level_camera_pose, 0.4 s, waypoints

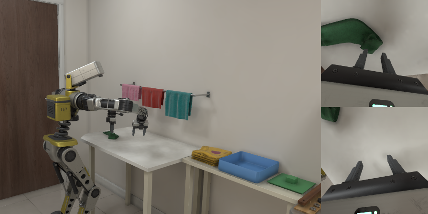R -146 554 2120, -14 91 40, 95 0 32, 71. L -378 578 2279, -1 100 4, 32 4 -95, 39. Base. Camera 649, 1 16 99, 100 -4 0
R463638780486591540595500532071 L405644820499600504532504405039 B500500500

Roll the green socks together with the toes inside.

L405648819500600507489507401039
